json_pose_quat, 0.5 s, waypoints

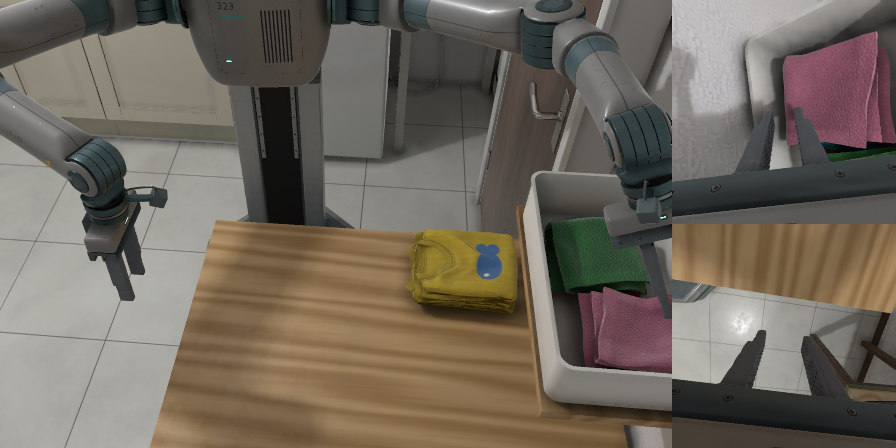R 642 -190 217, 7 0 -100, 100 -7 7, 51. L 813 661 397, 41 38 -83, -7 -90 -44, 28. Base. Camera 1388 198 1184, -68 -2 -74, -2 100 -1
{"right": {"position": [0.642, -0.190, 0.217], "rotation": [0.023, 0.730, 0.682, 0.024], "gripper": 0.051}, "left": {"position": [0.813, 0.661, 0.397], "rotation": [0.213, -0.954, 0.079, -0.196], "gripper": 0.028}, "base": [0.000, 0.000, 0.000]}

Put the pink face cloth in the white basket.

{"left": {"position": [0.808, 0.632, 0.458], "rotation": [0.116, -0.969, 0.066, -0.210], "gripper": 0.035}}
